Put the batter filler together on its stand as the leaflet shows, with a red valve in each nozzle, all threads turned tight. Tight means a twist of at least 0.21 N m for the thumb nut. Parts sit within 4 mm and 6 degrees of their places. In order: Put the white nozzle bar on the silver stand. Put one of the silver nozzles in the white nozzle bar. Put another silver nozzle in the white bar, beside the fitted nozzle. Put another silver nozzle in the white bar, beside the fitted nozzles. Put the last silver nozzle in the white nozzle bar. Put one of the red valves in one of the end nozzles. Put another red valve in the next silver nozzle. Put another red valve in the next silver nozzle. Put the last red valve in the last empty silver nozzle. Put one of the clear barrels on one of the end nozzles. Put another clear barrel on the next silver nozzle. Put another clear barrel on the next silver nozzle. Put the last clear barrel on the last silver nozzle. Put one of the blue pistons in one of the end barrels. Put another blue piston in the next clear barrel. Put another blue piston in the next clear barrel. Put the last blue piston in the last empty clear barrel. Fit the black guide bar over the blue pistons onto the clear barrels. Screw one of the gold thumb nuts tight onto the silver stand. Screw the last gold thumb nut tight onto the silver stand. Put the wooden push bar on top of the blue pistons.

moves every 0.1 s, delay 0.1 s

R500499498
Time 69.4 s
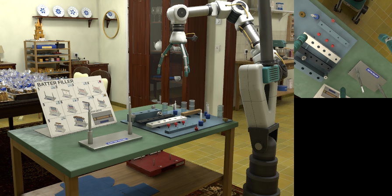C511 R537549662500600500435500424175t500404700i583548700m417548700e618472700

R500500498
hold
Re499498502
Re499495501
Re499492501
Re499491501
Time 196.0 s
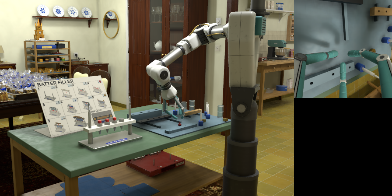C511 R543612693537586535591459506026t500480700i517510700m483510700e579500707

R506491501485482509500e553491513
R506491502485482509500e555493511
R506492502485483509500
R505493503485483509500
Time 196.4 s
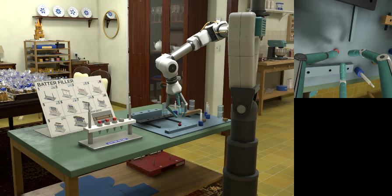C511 R544610693522594526591471530027t500480700i517510700m483510700e595496711

R504496502485483509500
R504499502485483509500
R503503502485483509500
R503507502486484508500
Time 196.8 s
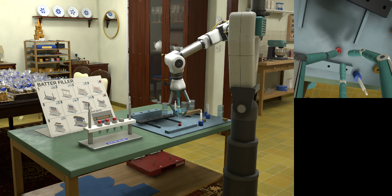C511 R544609693509599512585486550027t500480700i518510700m483510700e611496713

R502514501490488506500
R501519500
R500516499
hold
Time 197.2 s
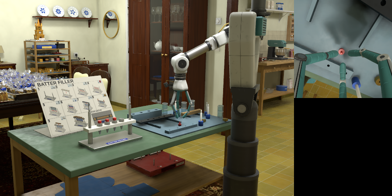C511 R545613693501600501578499563027t500480700i518510700m483510700e619498713

hold
hold
hold
R500505499
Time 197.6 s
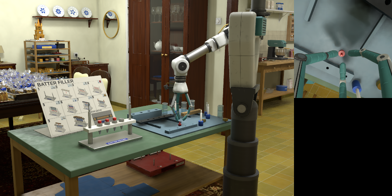C511 R544615693501600500577499564027t500480700i518510700m483510700e619499713

R500510499
R500514499
R500515498
R500515498
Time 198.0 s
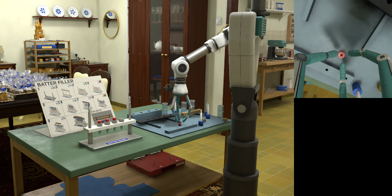C511 R544618693501600500577499564027t500480700i518510700m483510700e617500713

R501514498
R500510499
hold
hold
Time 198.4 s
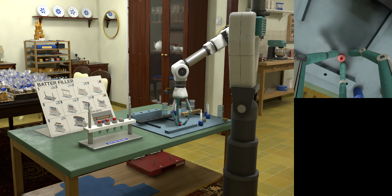C511 R544623693501600500577499563027t500480700i518510700m483510700e615501713

Rt500504500i497498500m503498500
Rt500506500i495497500m505497500
hold
Rt500506500i495497500m505497500
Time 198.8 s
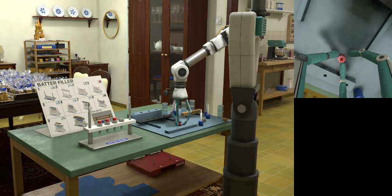C511 R544623693501600500577499563021t500484700i515509700m485508700e615501713

Rt500501500i495497500m501500500
Ri495497500
Ri495497499
Rt500506498i496498498m506497498
